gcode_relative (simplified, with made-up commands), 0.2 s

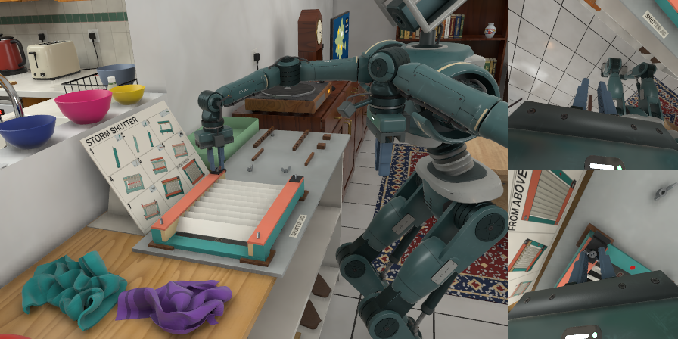R 607 -157 89, 0 0 -100, -93 -37 0, 21. L 255 330 253, 0 0 -100, -8 -100 0, 18. Base. Camera 570 1146 616, -6 -92 -39, -100 8 -5

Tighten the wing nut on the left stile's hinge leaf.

T1 G91 G1 X-0.1 Y0.1 Z0.1 A-0.1 B0.2 C-21.9 S20.2
